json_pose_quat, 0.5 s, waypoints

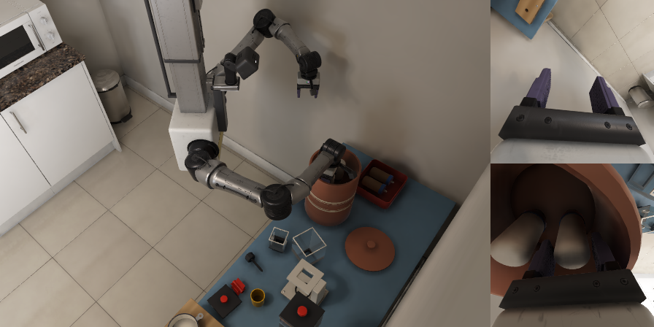R 562 -187 989, 0 0 -100, -42 -91 0, 58. L 470 169 1129, 0 -1 -100, -100 1 0, 64. Base. Camera 360 -1265 2432, -8 62 -78, 100 7 -5
{"right": {"position": [0.562, -0.187, 0.989], "rotation": [0.000, -0.977, 0.214, -0.001], "gripper": 0.058}, "left": {"position": [0.470, 0.169, 1.129], "rotation": [0.000, 0.702, -0.712, 0.004], "gripper": 0.064}, "base": [0.000, 0.000, 0.000]}

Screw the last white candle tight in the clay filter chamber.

{"right": {"position": [0.562, -0.187, 0.988], "rotation": [0.001, -0.995, -0.101, -0.001], "gripper": 0.019}}
